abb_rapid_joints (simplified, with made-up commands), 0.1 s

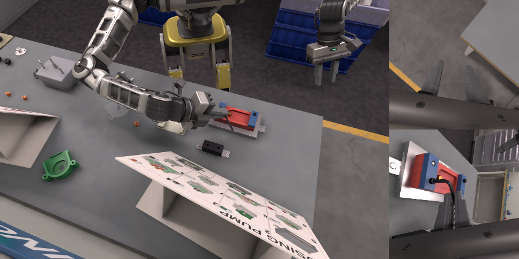R joints 67 36 -65 90 -62 63 -148, 461 -4 91, -13 85 -51, -9 51 86, 4. L joints 67 81 -54 130 -108 92 44, 395 345 101, 40 14 -90, 0 -99 -16, 34. Torso joints 289. Base. Camera 838 -137 673, -50 6 -86, 16 99 -2
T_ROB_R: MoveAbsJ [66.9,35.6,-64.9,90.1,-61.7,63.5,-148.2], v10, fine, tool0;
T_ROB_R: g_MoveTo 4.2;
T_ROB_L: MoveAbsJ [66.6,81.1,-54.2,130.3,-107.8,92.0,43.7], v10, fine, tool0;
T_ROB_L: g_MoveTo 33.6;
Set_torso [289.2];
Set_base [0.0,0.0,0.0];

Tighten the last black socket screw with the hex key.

T_ROB_R: MoveAbsJ [66.1,40.3,-66.0,97.9,-67.0,54.7,-138.6], v400, fine, tool0;
T_ROB_R: g_MoveTo 0.4;
Set_base [-0.1,0.0,0.0];
